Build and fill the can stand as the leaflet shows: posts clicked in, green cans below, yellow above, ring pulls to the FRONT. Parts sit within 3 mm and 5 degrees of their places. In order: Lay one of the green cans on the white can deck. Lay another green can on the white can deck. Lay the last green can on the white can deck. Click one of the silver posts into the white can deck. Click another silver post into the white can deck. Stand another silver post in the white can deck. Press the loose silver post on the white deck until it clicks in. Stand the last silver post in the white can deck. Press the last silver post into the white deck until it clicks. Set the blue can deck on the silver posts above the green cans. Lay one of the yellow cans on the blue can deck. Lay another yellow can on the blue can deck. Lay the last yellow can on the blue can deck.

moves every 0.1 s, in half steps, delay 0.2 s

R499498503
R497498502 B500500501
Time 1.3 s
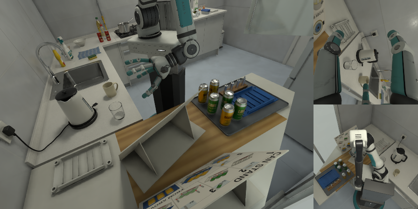C542 R469578382409534476467474591158t500410647i585472647m553573647r447573647l415472647e505465435

R492498502500502500500 B500500503
R489498504 B500500506
R484498505500504500500 B500500509
R480498505500504500500 B500500512
R475500505500506500500 B499500514
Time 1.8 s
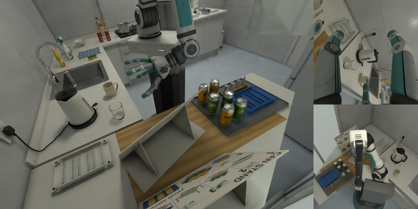C542 R469578382409534476467474591158t500410647i585472647m553573647r447573647l415472647e505465435

R472500507500508500500 B499500517
R469498507500508500500 B499500519
R466498509500508500500 B500500520
R463498508500508500500 B500500521
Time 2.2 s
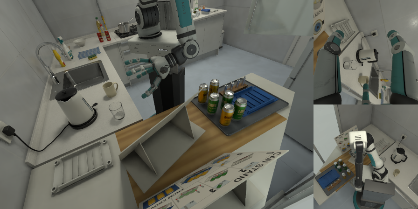C542 R469578382409534477467474591158t500410647i585472647m553573647r447573647l415472647e505465435

R462498506498508501500 B500500523
R462498506498510501500 B499501524
R461498509500510500500 B499501523
R464498510499510498500 B499500523
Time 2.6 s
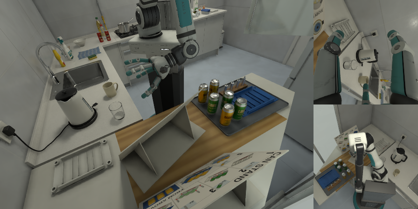C542 R468578382409533476467474591158t500410647i585472647m553573647r447573647l415472647e506465435

R464498510499508498500 B499500522
R463498508500508500500 B499500521
R467498508500508500500 B500500520
R473500505500508500500 B500500518
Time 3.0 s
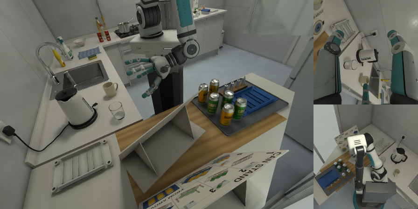C542 R468578382409534476467475591158t500410647i585472647m553573647r447573647l415472647e506464435

R475500505500506500500 B500500516
R478498506500504500500 B499500513
R482498506500504500500 B500500511
R484498505 B500500508
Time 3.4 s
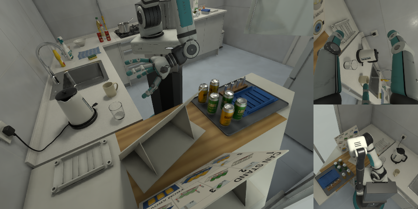C542 R469578382409534476467474591158t500410647i585472647m553573647r447573647l415472647e507464435

B500500505
hold
hold
hold
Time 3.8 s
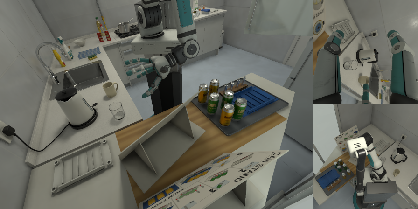C542 R469578382409534476466474591158t500410647i585472647m553573647r447573647l415472647e507464435

hold
Ri502499499l498499499
Ri510497495l490497495
Ri519494489l481494489
Ri518494489l482494489
Ri516495489l484495489
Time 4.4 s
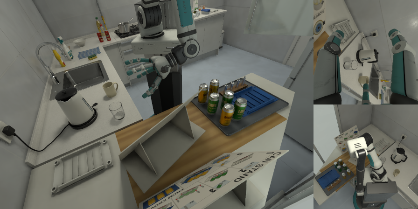C542 R469578382409534476466474591158t500410647i594469643m553573647r447573647l406469643e507464435

Ri512496491l488496491
Ri507498494l493498494
Ri504499496l496499496
hold
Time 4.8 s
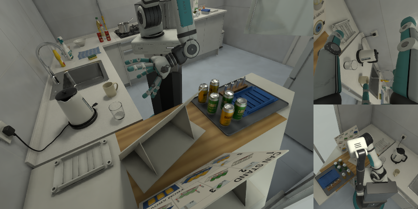C542 R469578382409534476466474591158t500410647i611464631m553573647r447573647l389464631e507464435

R500498507498504497500t500504500m498497500r502497500
R501496513495508491500t500507500m496494500r504494500
R503492521489514486500t500510500m494492500r506492500
R506490529484522481500t500510500m494492500r506492500
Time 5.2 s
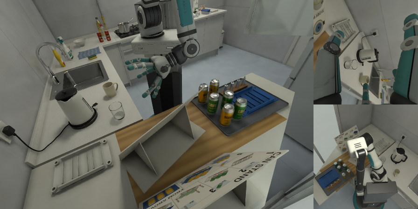C542 R469578383409536478468477592156t500414647i612464629m551570647r449570647l388464629e507463436

R511488538480530474500t500509500m494491500r506491500
R519486544474538469500t500507500m494491500r506491500
R526484548472544468500t500505500m494491500r506491500
R531482549472548468500t500505500m498497500r502497500
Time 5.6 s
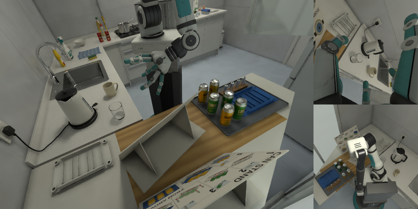C542 R472576390414550490486495599131t500426647i612464629m543559647r457559647l388464629e503458444

R536480546472550468500t500506500m497497500r503497500
R541478541470552469500t500501500m497497500r503497500
R543478537470554473500t500514500i499500502m489485499r511485499l501500502
R545478534471556475500t500499500i501500500m500499500r500499500l499500500
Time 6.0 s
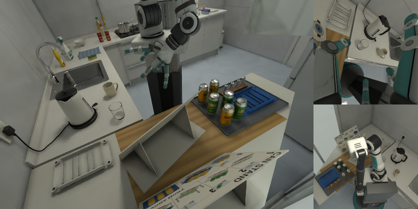C542 R480573400427568506522516596118t500432647i612464629m539554647r461554647l388464629e497452455

R550478529472556477500t500501500
R550478526475558478500t500497499m504506500r496506500
R551478523477560481500t500500499m502504499r498504499
R551478519478560483500
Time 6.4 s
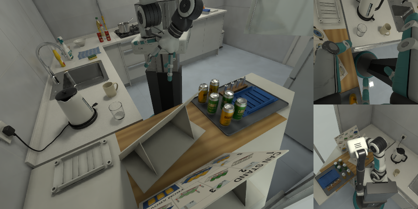C542 R492569407445582517562526574113t500434647i614463629m538552647r462552647l386463629e493449464

R550480514479560484500i499500500m501501500r499501500
R551482512480562486500l501500500
R550484510481564488500
R551484507484564489500
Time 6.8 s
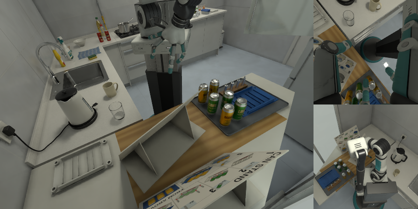C542 R504565410464591523590527534116t500434646i612464630m539554647r461554647l387464629e490448470

R549486504487564489500i501500500
R548488502487564489500i500500501l499500500
R545492501489564490500i500500501l500500501
R544494500493564492500l500500501
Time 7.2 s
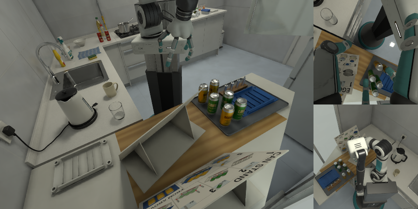C542 R517562411486596525596520480116t500434646i613463629m539554647r461554647l387463628e488448473

R543496498494566494500
R542500496496566493500
R542502496499566494500
R539506495501566495500i502499498l499499498
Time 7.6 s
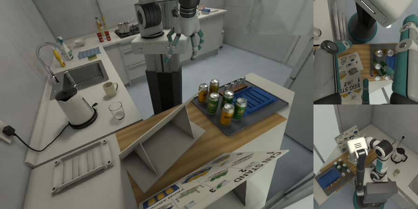C542 R526562410500597524580515441116t500434646i612464631m539554647r461554647l388464630e488448473

R538510494501566495500
R538512494504566495500l498499498
R536514495508566493500i500500499l496499496
R535518493510564494500l496499496
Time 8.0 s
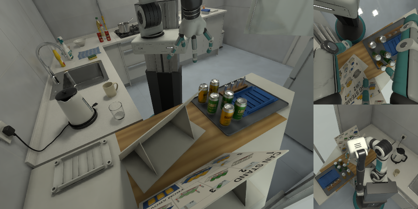C542 R535564409515596522543514411116t500434646i613463629m539553647r461554647l390464632e489448472

R534522491512564493500
R536524490512564493500
R534526491515564494500i500500501l497499497
R534528491517564493500
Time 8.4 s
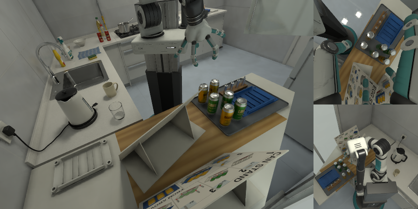C542 R544569407529593520498522402116t500434646i612464629m539553647r461554647l389464631e491449468

R534532491518562492500i500500501
R535532489520562491500
R534532487522562490500
R533534485523560488500i501500499
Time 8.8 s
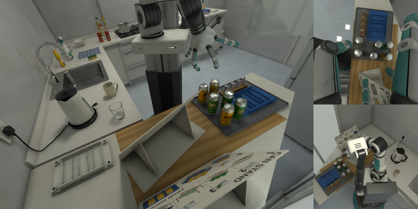C542 R553576404544588515451538421116t500434646i612464630m539553647r461554647l388464630e494450462

R532536483525558487500
R531536482527558486500
R528534481525556487500i502499498
R527530482522550487500
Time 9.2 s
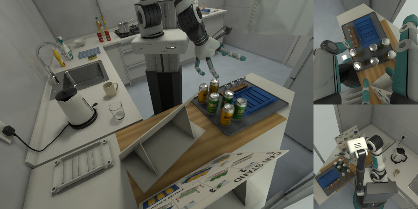C542 R560583400556582511430553453116t500434646i611464631m539553647r461553647l388464630e497453452

R521524485521542488500
R518520487519534489500i500500499
R513516490513526490500
R508510493508518493500
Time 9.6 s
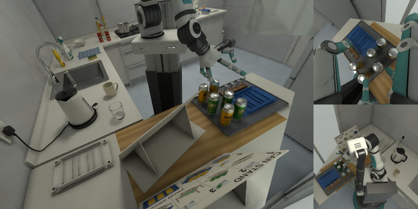C542 R565589396565576504425565486116t500434646i613463629m539553647r461553647l388464630e501457445

R505506497505512497500
R502502499503508498500i500500501
R500500500
R498500501501502497500i500500501
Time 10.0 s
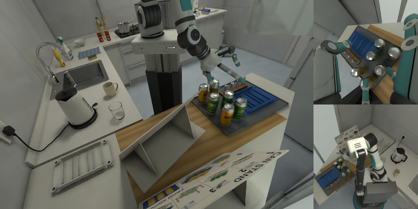C542 R567591394567574501426567498116t500434646i613463629m539553647r461553647l388464630e502458443

R501500502502502499500
R499500503502502499500
Ri501500499
hold
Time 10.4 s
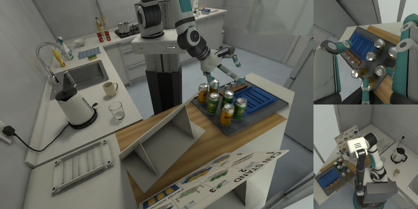C542 R567591394568573501427568500116t500434646i612464630m539553647r461553647l388464630e502459442

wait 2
Ri502499498
R498496504
hold
R498496504
hold
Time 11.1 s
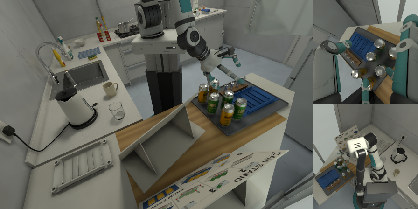C542 R567591394568573501427568500116t500434646i613463629m539553647r461553647l388464630e502458442

hold
R499502503
R499522503
R501546502
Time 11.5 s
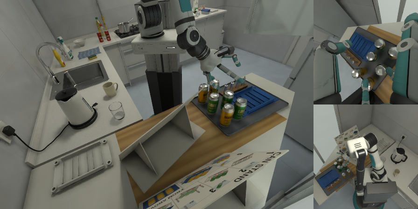C542 R567591394568573501427568500116t500434646i613463629m539553647r461553647l388464630e502458442

R500560500
R500564500498500501500
R500560500
R499556503t500501500m499499500r501499500l499500499
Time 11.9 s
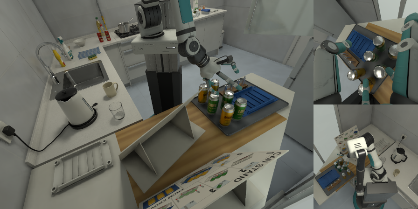C542 R568603394568573501427568499116t500434646i613463629m539553647r461553647l388464630e506465433

R497550502m499500500r501500500
R497542502t500504500i499500501m498497500r502497500l500500499
R499528503t500501500m499499500r501499500l498499498
R499516503t500499500
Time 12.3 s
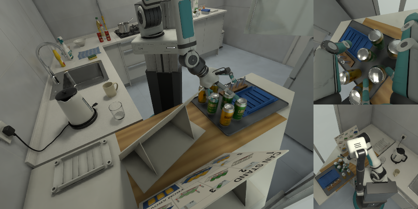C542 R568615394568573501427568499114t500436646i613463629m538553647r462553647l390464631e510473425

R499506503t500503500m498497500r502497500l498499498
Rt500500501m499499500r501499500l498499498
Rl499500499
Rt500504500i499501501m498497500r502497500l500500499
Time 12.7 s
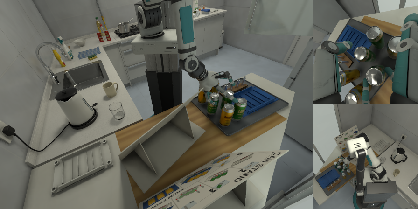C542 R568617394568573501427568499109t500437647i612463629m537551647r463551647l389464631e511474424

Rt500502500i500500499m499498500r501498500l499500499
Rt500500499i501500499
Rt500504500i499500501m497495500r503495500l498500498
Rt500501500i501500499m499499500r501499500l497499497
hold
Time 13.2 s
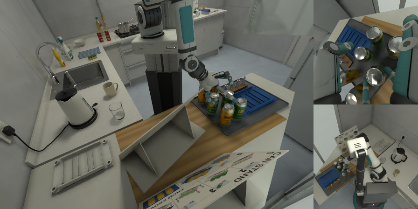C542 R568617394568574501426568499105t500439647i612463629m536549647r464549647l390464632e511474424

Rt500503500i499501501m498498500r502498500l498499498
Rt500508499i495502505m495494499r504494499l501500501
Rt500510499i494502505m494492499r505493499l505502504
Rt500510499i494502505m494492499r506492499l506502505
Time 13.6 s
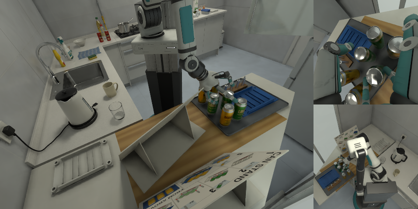C542 R568617394568574501426568499097t500444647i611464631m534546647r467545647l391465633e511474424

Rt500500501i504498496m500501500r500501500l495498495
Rt500497501m498500501r502500501l493498494
Rt500500501i506498495m498500500r502500500
Rt500506499i501500500m496496500r504496500l499500499
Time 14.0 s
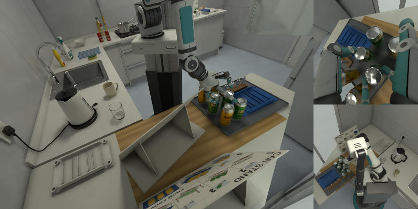C542 R568617394568573501427568499090t500449647i610464631m533543647r467543646l391464632e511474424

Rt500510498i495502505m494494499r506494499l503501503
Rt500509498m493493499r507493499l506502505
Rt500496501i502499498m496498500r503498500l498499498
Rr504499500
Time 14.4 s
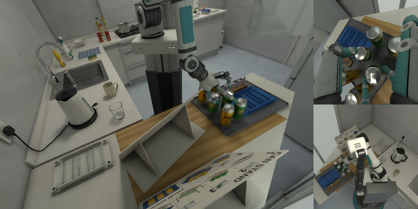C542 R568617394568573501427568499082t500457645i609465633m532541647r468541647l391465633e511474424

Rm496500500
Rt500497500m495499499r505499499
Rm494499499r506499499
Rm493498499
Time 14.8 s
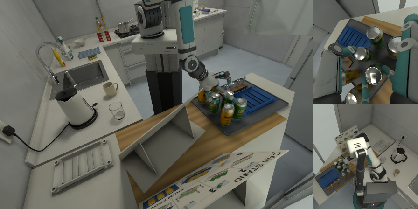C542 R568617394568573501427568499087t500450646i613463629m532541647r468541647l388463630e511474424

Rr507499499
R498494504m493498499
R498482504m492498499r508498499
R498468501m491497499
R497454502r509497499
R495448503m491497499
R495450503m490496499
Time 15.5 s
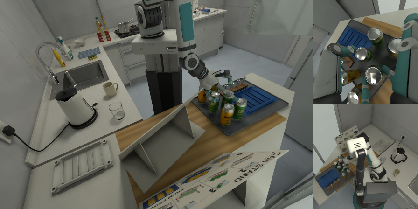C542 R568611394568573501427568499087t500450646i613463629m532542647r468542647l388463630e509470427

R497460502r510496499
R497474502m489496499
R498484504m489496498r511496499
Rm488496498
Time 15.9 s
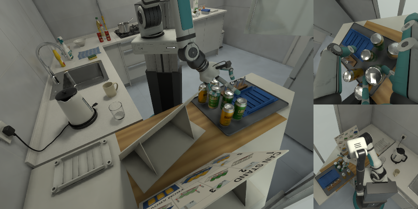C542 R567604394568573500427568499087t500450646i613463629m532541647r468542647l388463630e506465433

Rr512495498
Rm488496498
Rr513495498
Rm487495498r513495498
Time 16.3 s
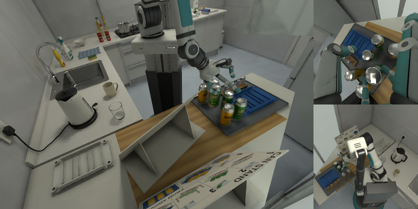C542 R567603394568573501427568499087t500450646i613463629m532541647r468542647l388463630e506465434

Rr514495498
Rm486495498r514494498
hold
R497490502m485495497r515494497
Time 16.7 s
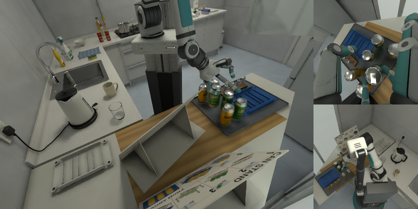C542 R567603394568573501427568499086t500450646i613463629m532541647r468541647l388463630e506465434

R490468503
R481442504r516495497
R470416504499502498500m484495497r516495497
R456404505499504498500t500497500m485497497r515497497
